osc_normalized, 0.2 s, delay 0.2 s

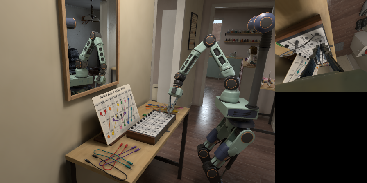R 485 73 904, 25 47 -85, -89 46 0, 11. Base. Camera 622 1502 1450, 8 -96 -28, -99 -9 3

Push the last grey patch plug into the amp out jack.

[0.000, 0.000, 0.000, 0.000, 0.000, 0.000, 1.00, 0.000, 0.000, 0.000]
